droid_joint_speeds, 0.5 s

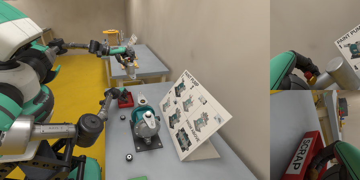R joints 67 -11 -89 65 27 -34 -7, 487 303 781, 60 12 -79, -5 99 11, 18, tips 15 28 124, 23 61 125, 6 61 125, -10 43 56, -22 42 51. L joints 114 92 -97 137 36 -51 65, 518 285 1066, 55 -1 -83, -83 1 -55, 22, tips 16 -27 124, 23 -63 125, 6 -63 125, -10 -38 59, -21 -40 53. Torso joints 217. Base. Camera 403 -516 1386, 15 83 -54, 98 -19 -2

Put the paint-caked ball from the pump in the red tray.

[0.00, 0.00, 0.00, 0.01, 0.00, -0.01, 0.00, 0.79, -0.002, -0.026, 0.006, 0.001, 0.010, 0.003, 0.000, 0.011, 0.003, 0.000, 0.000, 0.000, 0.000, 0.000, 0.000, 0.00, 0.00, 0.00, 0.00, 0.00, 0.00, 0.00, 0.93, 0.000, 0.000, 0.000, 0.000, 0.000, 0.000, 0.000, 0.000, 0.000, 0.000, 0.000, 0.000, 0.000, 0.000, 0.000, 0.000, 0.000, 0.000, 0.000]
